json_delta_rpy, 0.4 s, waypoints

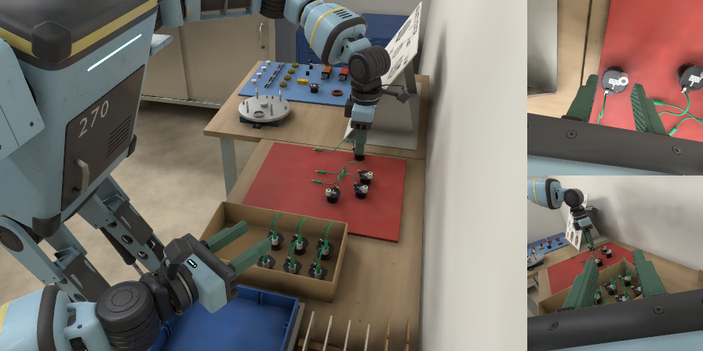R 460 -192 181, 50 87 -1, 87 -50 1, 43. L 569 318 54, 0 0 -100, 0 -100 0, 41. Base. Camera 644 -654 667, -26 76 -60, 95 30 -4

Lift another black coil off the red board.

{"right": {"position": {"x": -0.1, "y": 0.0, "z": 0.1}}, "left": {"position": {"x": 0.0, "y": 0.3, "z": -20.7}, "rotation": {"roll": 0.0, "pitch": -0.1, "yaw": 0.0}, "grip": 0.02}}
